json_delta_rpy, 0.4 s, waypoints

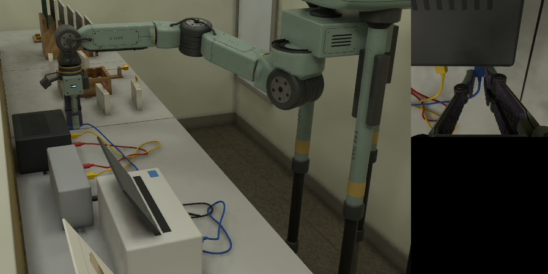R 743 -352 67, 0 2 -100, 0 -100 -2, 15. Base. Camera 903 1187 666, -32 -86 -39, -94 34 1

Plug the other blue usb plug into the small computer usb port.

{"arm": {"position": {"x": 10.8, "y": 0.4, "z": 0.0}, "rotation": {"roll": -0.1, "pitch": -0.6, "yaw": 0.0}, "grip": 0.00}, "base": {"forward": 0.5, "left": -0.4, "turn_left": 0.0}}
